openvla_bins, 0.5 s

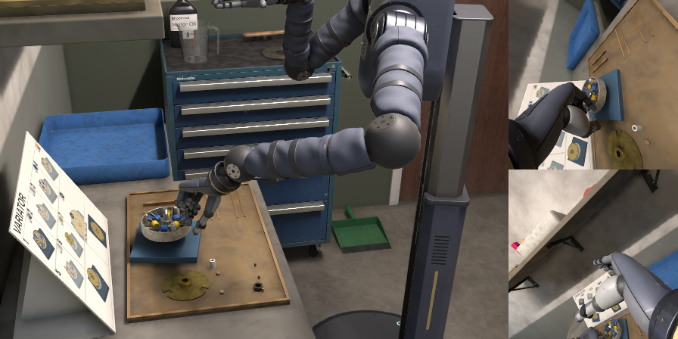R -34 -401 1496, -32 54 -78, -94 -30 17, 96, tips 15 -12 123, 21 106 124, 4 106 125, -13 107 122, -28 104 102. L -133 120 1398, -35 90 27, 51 43 -74, 9, tips 15 -30 124, 15 -64 125, 6 -43 74, -10 -40 66, -21 -40 59. Camera 1769, 0 -88 -47

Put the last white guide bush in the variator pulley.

128 128 128 128 128 128 255 128 128 128 128 128 128 128 128 128 128 128 128 128 128 128 158 166 128 138 118 97 25 128 128 128 128 128 128 128 128 128 128 128 128 128 128 128
